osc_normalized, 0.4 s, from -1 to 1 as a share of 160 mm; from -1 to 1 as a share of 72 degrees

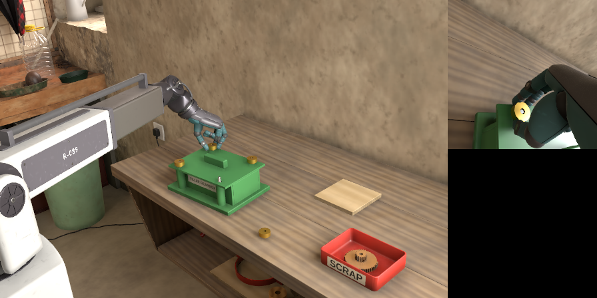R 822 134 101, 2 1 -100, 79 -61 1, 19, tips 9 31 121, 26 62 123, 6 67 123, -8 28 67, -17 31 58. Base. Camera -258 -791 743, 70 57 -42, 60 -79 -7

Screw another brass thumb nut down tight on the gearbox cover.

[-0.001, -0.003, 0.000, 0.001, -0.001, -0.227, 0.92, 0.020, 0.006, -0.006, 0.000, 0.000, 0.000, 0.000, 0.000, 0.000, 0.001, 0.002, -0.018, -0.002, 0.004, -0.007, 0.000, 0.000, 0.000]
